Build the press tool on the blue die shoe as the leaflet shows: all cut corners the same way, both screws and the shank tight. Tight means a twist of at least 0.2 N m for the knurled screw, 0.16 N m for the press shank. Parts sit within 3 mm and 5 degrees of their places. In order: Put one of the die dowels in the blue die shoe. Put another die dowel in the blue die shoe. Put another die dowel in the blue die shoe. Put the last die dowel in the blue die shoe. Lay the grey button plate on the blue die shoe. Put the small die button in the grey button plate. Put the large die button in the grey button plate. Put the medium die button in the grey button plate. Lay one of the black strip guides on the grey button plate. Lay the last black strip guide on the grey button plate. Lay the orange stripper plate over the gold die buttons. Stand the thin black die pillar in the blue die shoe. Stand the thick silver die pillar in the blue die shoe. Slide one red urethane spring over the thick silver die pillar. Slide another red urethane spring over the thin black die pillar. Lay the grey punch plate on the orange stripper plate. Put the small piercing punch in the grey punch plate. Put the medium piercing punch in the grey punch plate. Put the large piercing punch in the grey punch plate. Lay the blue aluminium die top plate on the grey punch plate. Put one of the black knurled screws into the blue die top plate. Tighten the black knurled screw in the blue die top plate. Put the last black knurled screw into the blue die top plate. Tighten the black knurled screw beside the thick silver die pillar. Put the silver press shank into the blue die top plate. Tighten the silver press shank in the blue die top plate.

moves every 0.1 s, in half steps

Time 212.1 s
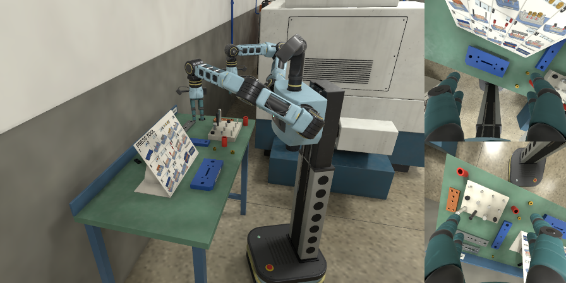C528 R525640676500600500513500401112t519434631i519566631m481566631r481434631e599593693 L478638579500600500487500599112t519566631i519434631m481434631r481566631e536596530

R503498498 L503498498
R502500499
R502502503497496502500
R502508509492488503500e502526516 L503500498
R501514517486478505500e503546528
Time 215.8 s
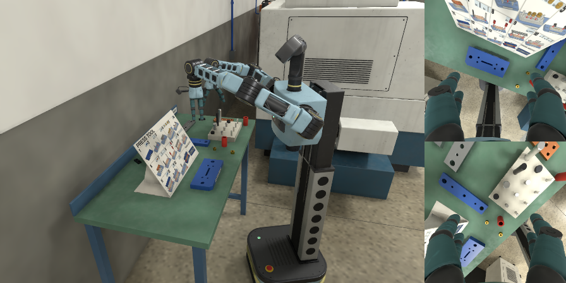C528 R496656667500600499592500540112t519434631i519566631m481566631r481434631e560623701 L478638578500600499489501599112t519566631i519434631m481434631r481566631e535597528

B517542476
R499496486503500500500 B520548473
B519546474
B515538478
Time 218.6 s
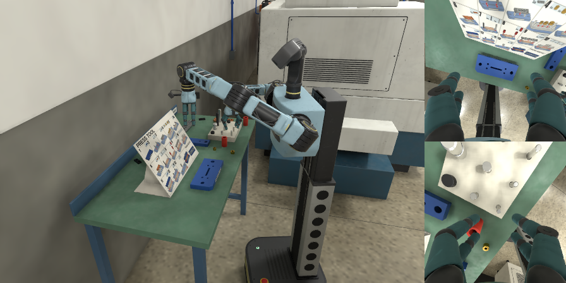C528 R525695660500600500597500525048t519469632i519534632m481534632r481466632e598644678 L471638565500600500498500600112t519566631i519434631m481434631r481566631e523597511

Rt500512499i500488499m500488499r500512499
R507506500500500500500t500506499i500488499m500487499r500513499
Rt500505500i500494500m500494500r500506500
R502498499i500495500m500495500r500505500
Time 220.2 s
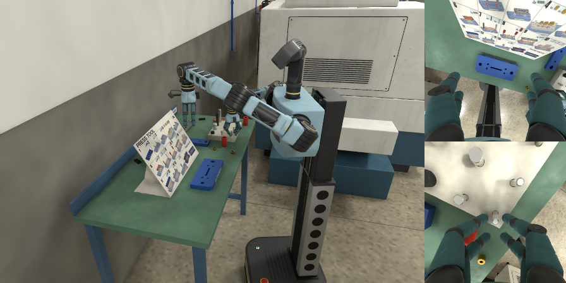C528 R526706660500600500597500524020t519482632i519519632m481516631r481483631e600644678 L471638565500600500498500600112t519566631i519434631m481434631r481566631e523597511

Ri500493499
Rt500506499i500494499r500505500
Rt500505500i500494500m500496500r500504500
Rt500504500i500495500m500496500r500504500
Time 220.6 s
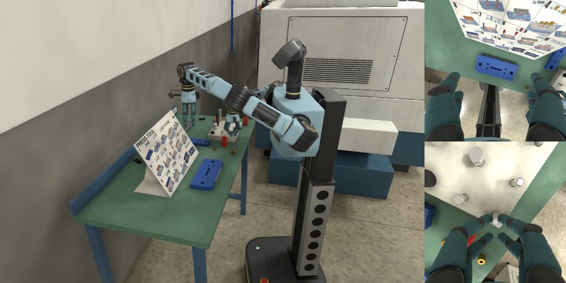C528 R525706660500600500597500524007t519489631i519512632m481511631r481489631e600644678 L471638565500600500498500600112t519566631i519434631m481434631r481566631e523597511

Rt500499500i500500499m500496500r500504500
Ri500500499m500496500r500504500
Rm500496500r500504500
Rm500496500r500504500
Rt500506498i500491497m500493497r500507497
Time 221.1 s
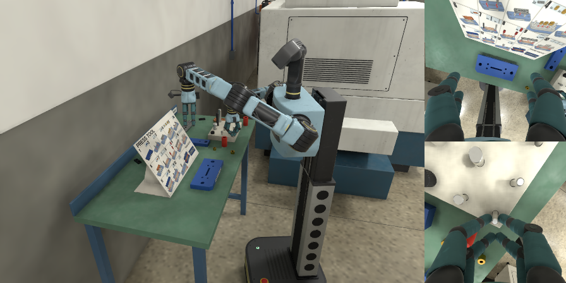C528 R525706660500600500597500524009t519487631i519512631m481507631r481493631e600644678 L471638565500600500498500600112t519566631i519434631m481434631r481566631e523597511

Rt500516492i500476488m500479487r500521487
Rt500524487i500465477m500468476r500533476
R503496498t500525485i500464474m500466473r500534473
R503484498t500524486m500467474
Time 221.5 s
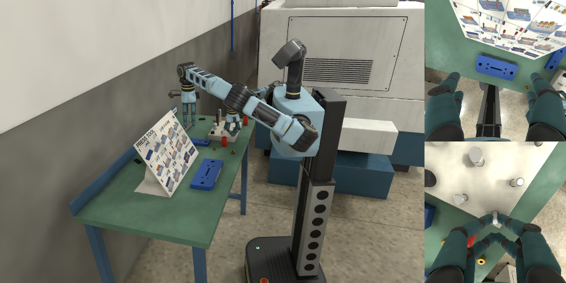C528 R526706660500600500597500524003t519490630i519510630m481505630r481495630e600644678 L471638565500600500498500600112t519566631i519434631m481434631r481566631e523597511

R502468499r500533474
R500448497
R500436497e497506500
R502448499e497506500
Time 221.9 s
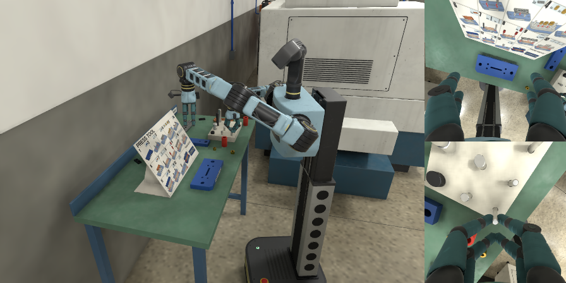C528 R525699660500600500597500524003t519491630i519510630m481505630r481495630e600644678 L471638565500600500498500600112t519566631i519434631m481434631r481566631e523597511

R503470498
hold
hold
hold
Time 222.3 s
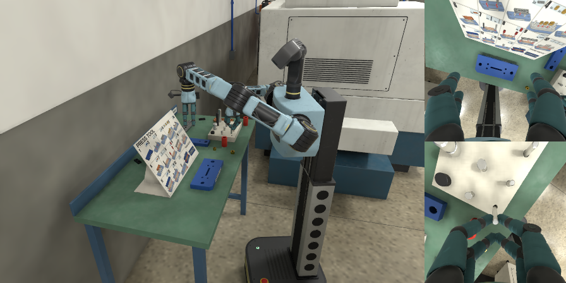C528 R526696660500600500597500524003t519491630i519510630m481505630r481495630e600645678 L471638565500600500498500600112t519566631i519434631m481434631r481566631e523597511

R493474475 L516506465
R486452448 L529512433
R475438414 L545520398
R468442389 L553524379
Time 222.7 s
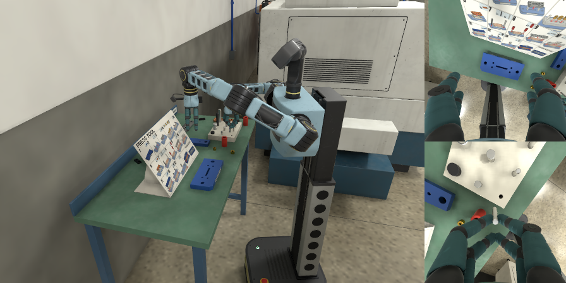C528 R523689651500600500597500524003t519491630i519510630m481505630r481495630e595643680 L475640555499600500498500600112t519566631i519434631m481434631r481566631e523594498

R461462374500500497500 L557526371
R461482366 L557526371e538492365
R460498365499498498500 L556526372
R461506364 L556526372
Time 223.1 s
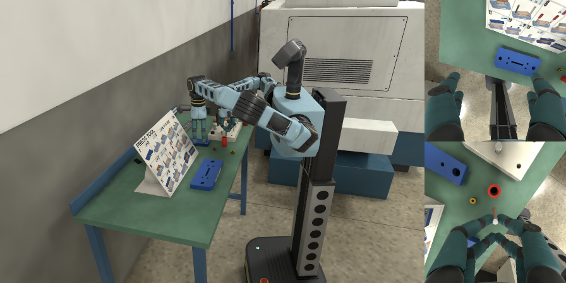C528 R515685629501600501597499525003t519491630i519510630m481505630r481495630e573632682 L484645533499600500498500600112t519566631i519434631m481434631r481566631e529592474

R460508362e342420454 L557526371
R460510362497500500500e346422436 L559526370
R459510360499500498500 L559526370
R460510362 L557528371
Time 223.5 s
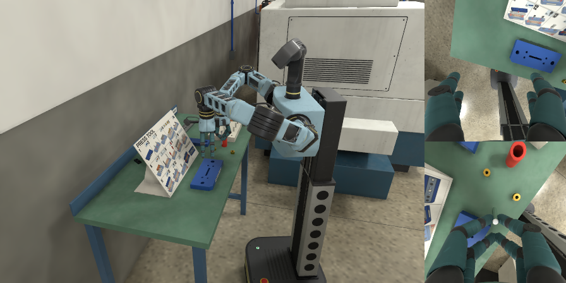C528 R508687607502600502597497525003t519491630i519510630m481505630r481495630e546618673 L493649512499600501498499600112t519566631i519434631m481434631r481566631e539596454

R459510360 L556528372
R462510361496498501500 L556528372
R460510362e403486380 L556526372e592564422
R460512362497498500500t500523487i500464473 L557526371
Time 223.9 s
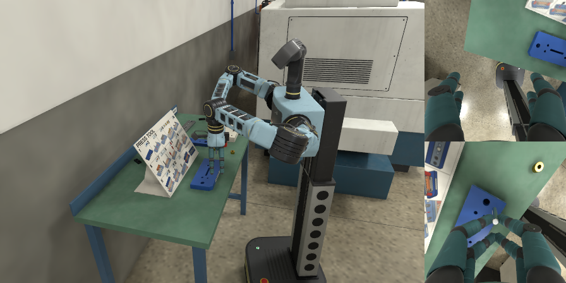C528 R501689584503600502596496526003t519491630i519510630m481505630r481495630e526614655 L501654491499600501498499600112t519566631i519434631m481434631r481566631e553606438

R460510362 L557526374
R460512362 L557526374
R458514363 L555528375
R461520369 L557528374
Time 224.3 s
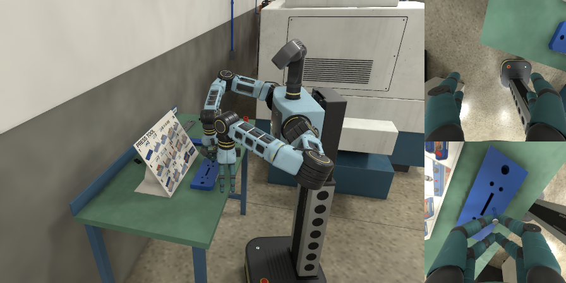C528 R494691561504600502596495526003t519491630i519510630m481505630r481495630e515615633 L510659469499600501498499600112t519566631i519434631m481434631r481566631e570621429

R468532391 L555528375
R477544420 L557526374
R486536455 L557526376e580568507
R493522480 L556526379e578548511
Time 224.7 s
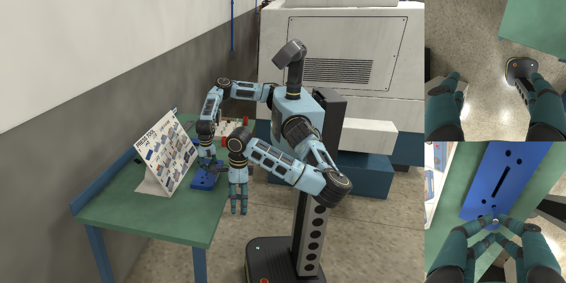C528 R490697548504600502596496526003t519491630i519510630m481505630r481495630e511620617 L519663448499600502498498600112t519566631i519434631m481434631r481566631e585637427

R498508497498498501500 L550522391e571522511
L544518409e556508510
L530510440e535498506
R501498502498500501500
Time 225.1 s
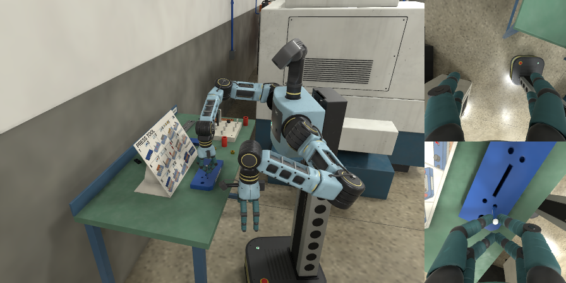C528 R490698547504600502596496527003t519491630i519510630m481505630r481495630e511621617 L525666434500600501498499600112t519566631i519434631m481434631r481566631e596640429

hold
hold
hold
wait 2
R501500504
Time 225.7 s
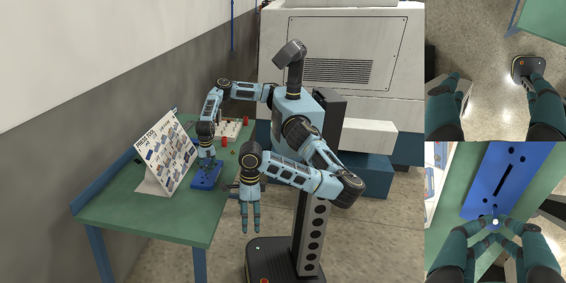C528 R489698547503600501596496527003t519491630i519510630m481505630r481495630e511621617 L525667433500600500498500600112t519566631i519434631m481434631r481566631e596640429

R500500507 L504496505
hold
hold
hold
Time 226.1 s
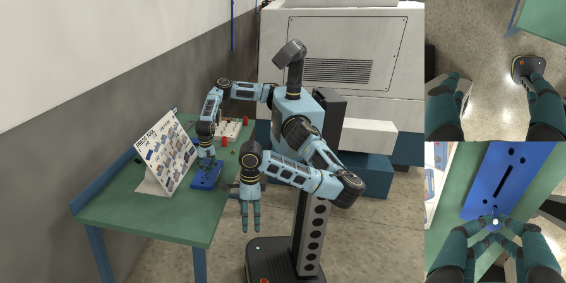C528 R489698548503600501596496527003t519491630i519510630m481505630r481495630e511621617 L525666433500600500498500600112t519566631i519434631m481434631r481566631e596640429

hold
R502504503502500499500
R504510505
R505516506
R504516505
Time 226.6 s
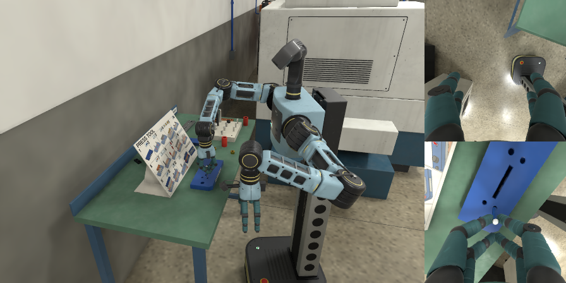C528 R489699548504600502596496527003t519491630i519510630m481505630r481495630e511622617 L525666433500600500498500600112t519566631i519434631m481434631r481566631e596640429

R502516503
R501514502
R503510500t500522488
hold
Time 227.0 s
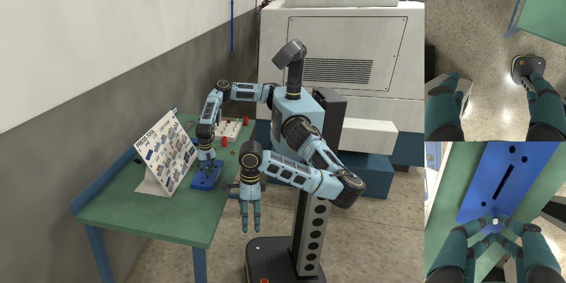C528 R489702549504600502596495527003t519491630i519510630m481505630r481495630e510623617 L525666433500600500498500600112t519566631i519434631m481434631r481566631e596640429

hold
hold
R502508503
R502516503
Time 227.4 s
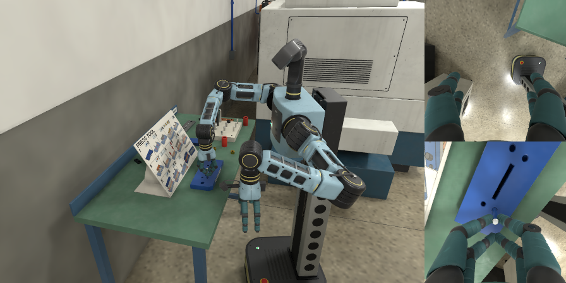C528 R490703548504600502596496527003t519490630i519510630m481505630r481495630e510623617 L525666433500600500498500600112t519566631i519434631m481434631r481566631e596640429

R502524503
R504524502
R504518502
hold
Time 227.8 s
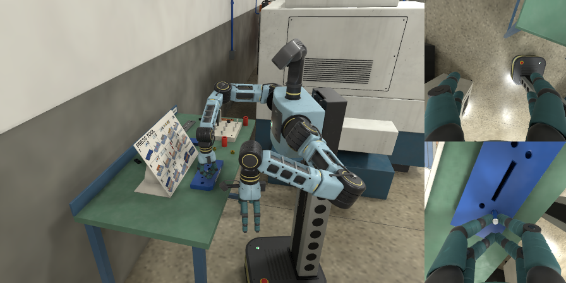C528 R490706548504600502596495527003t519490630i519510630m481505630r481495630e510625616 L525666433500600500498500600112t519566631i519434631m481434631r481566631e596640429

hold
Rt500517491i500471481m500474482r500526482
R500500503499500498500t500506497i500489495m500490495r500510495
Rt500499500i500501500m500501500r500499500
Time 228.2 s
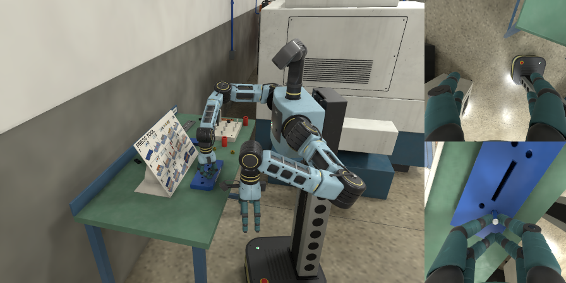C528 R490707548504600502596496527003t519490630i519510630m481505630r481495630e510625616 L525666433500600500498500600112t519566631i519434631m481434631r481566631e596640429

R501494504t500497500i500503500m500503500r500497500
R504468512500502500500t500495500i500505500m500505500r500495500
R508440524500506500500t500490501i500509500m500511500r500489500e506458528
R516436558501514502500m500511501r500489501
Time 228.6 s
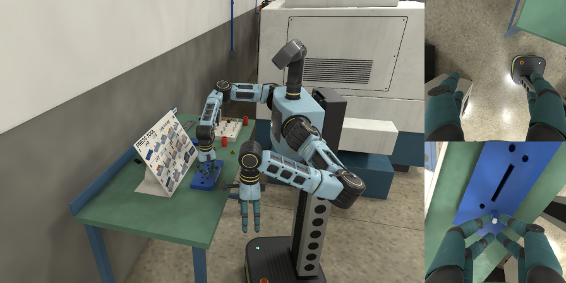C528 R490703550504600501596495526015t519484630i519515631m481511630r481489630e511623618 L525666433500600500498500600112t519566631i519434631m481434631r481566631e596640429

R529454594501522502500t500496501i500505501m500509501r500491501 L504498502
R535474622501528502500i500502500
R536486633500532500500
R537490635500532500500
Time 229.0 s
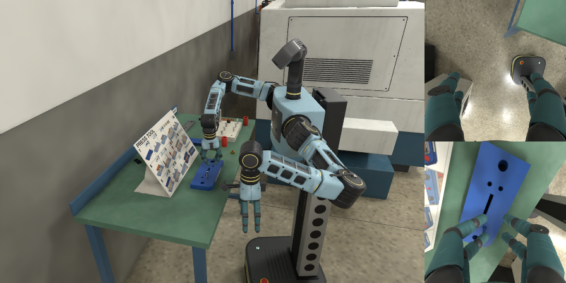C528 R495696567503600501599497512024t519480631i519520631m481519631r481481631e515616635 L525666433500600500498500600112t519566631i519434631m481434631r481566631e596640429

R537494635502532499500m500501500r500499500
R539492634502532499500
R539494634503532500500
R540494635503532500500e592504608
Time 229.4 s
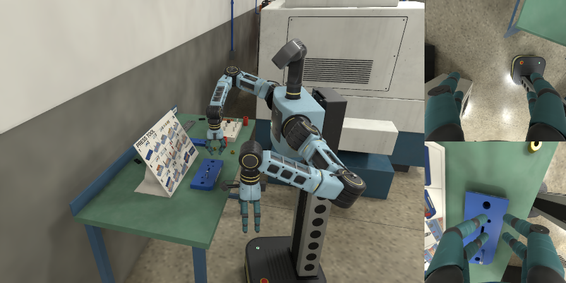C528 R501695589502600500600498494024t519480631i519520631m481520631r481480631e526615656 L525666433500600500498500600112t519566631i519434631m481434631r481566631e596640429

R539494636503532500500
R539492634502532499500
R539492634502532499500e626554590
R539494634502532499500
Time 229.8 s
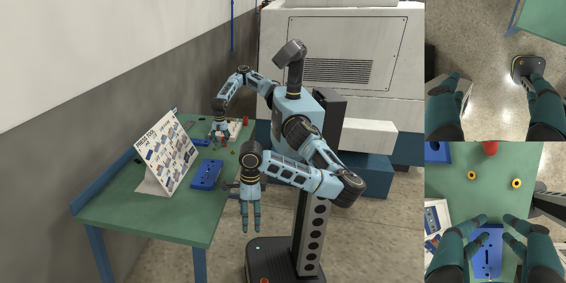C528 R507694611502600499597498476024t519480631i519520631m481520631r481480631e546620673 L525666433500600500498500600112t519566631i519434631m481434631r481566631e596639429

R539496636503534500500
R539496636503534500500
R540494635504532499500e642568525
R540494635504532499500e633568509
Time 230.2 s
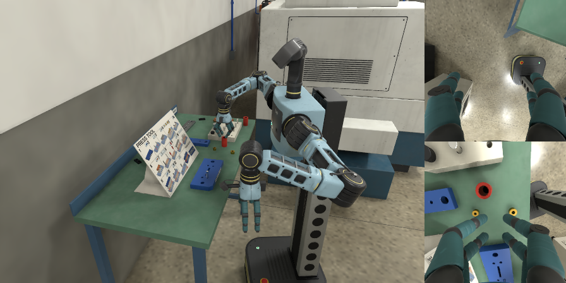C528 R513693633501600499591499458024t519480631i519520631m481520631r481480631e571631682 L525666433500600500498500600112t519566631i519434631m481434631r481566631e596639429

R539494634503532500500e622566495
R539494634503532500500e610556486
R539494634502532499500e597546482
R539498634502532499500e581538478
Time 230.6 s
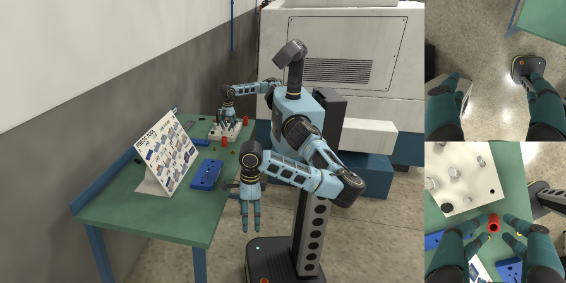C528 R519692655500600499581499442024t519480631i519520631m481520631r481480631e591641681 L525666433500600500498500600112t519566631i519434631m481434631r481566631e596640429

R538508629502532499500e569532478
R532542609503526500500
R526576581503520500500
R516584548
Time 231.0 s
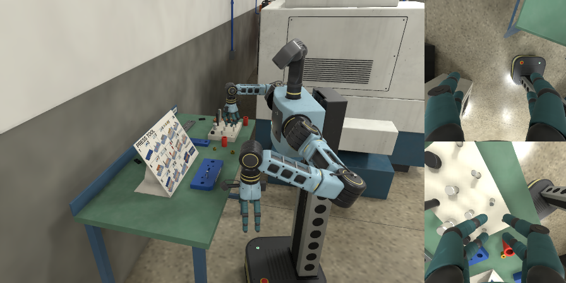C528 R524695672500600499572499431024t519480631i519520631m481520631r481480631e600645677 L526666434500600500498500600112t519566631i519434631m481434631r481566631e596639429

R508568524
R504538509
hold
R503506500
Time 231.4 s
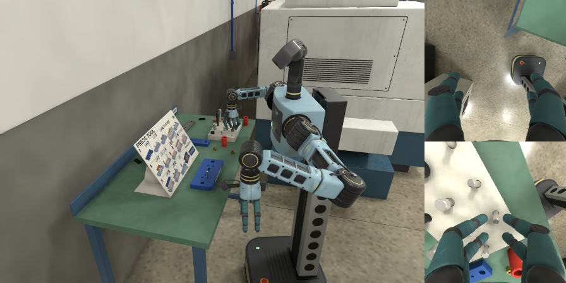C528 R525706676500600500570500428024t519480631i519520631m481520631r481480631e601645677 L525666434500600500498500600112t519566631i519434631m481434631r481566631e596639429

Re499506498
hold
hold
hold
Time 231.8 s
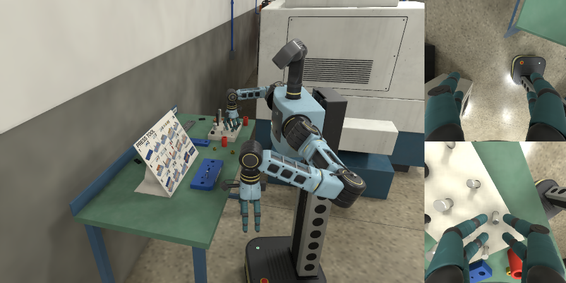C528 R525706676500600500570500428024t519480631i519520631m481520631r481480631e601646677 L525666434500600500498500600112t519566631i519434631m481434631r481566631e596640429

hold
hold
R502498499
hold
hold
R502500499
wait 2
R500500500t500505500i500496500m500495500r500505500
hold
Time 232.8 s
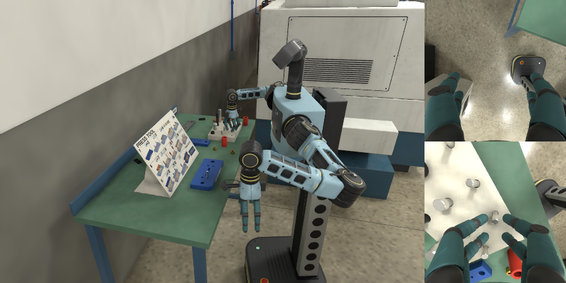C528 R525706676500600500570500428023t519481631i519520631m481519631r481481631e601646677 L525666434500600500498500600112t519566631i519434631m481434631r481566631e596640429

Rt500505500i500496500m500495500r500505500
Rt500505500i500496500m500495500r500505500
Rt500505500i500496500m500495500r500505500
Rt500505500i500496500m500495500r500505500
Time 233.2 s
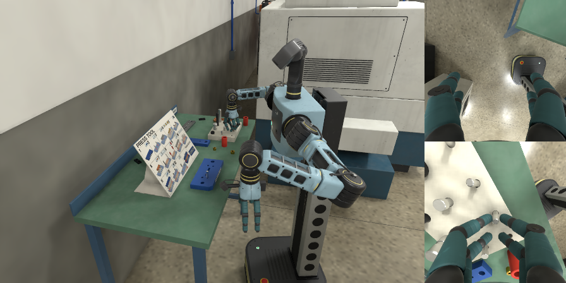C528 R525706676500600500570500428011t519488631i519515631m481513631r481487631e601646677 L525666434500600500498500600112t519566631i519434631m481434631r481566631e596640429

Rt500505500i500496500m500495500r500505500
Rt500503500i500496500m500495500r500505500
Rt500499500i500501500m500495500r500505500
Rm500495500r500505500
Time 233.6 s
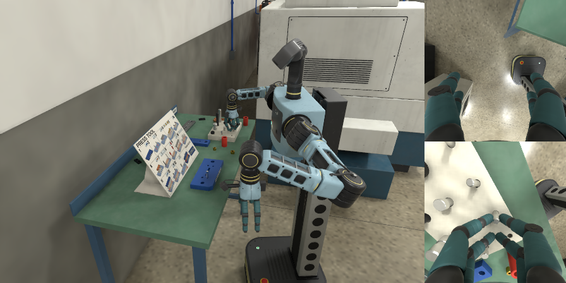C528 R525706676500600500570500428008t519489632i519514631m481507631r481493631e601646677 L525666433500600500498500600112t519566631i519434631m481434631r481566631e596640429

Rt500511495i500485493m500487493r500514493
Rt500521489i500470484m500474483r500527482
Rt500527483i500462474m500465472r500535471
Rt500525485r500534473
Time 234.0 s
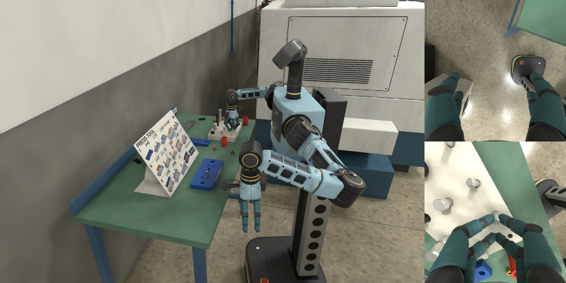C528 R525706676500600500570500428003t519493630i519512630m481505630r481496630e601646677 L525666434500600500498500600112t519566631i519434631m481434631r481566631e596640429

R502492499
R502478499m500467474r500533474
R502460499
R503440500e497500500
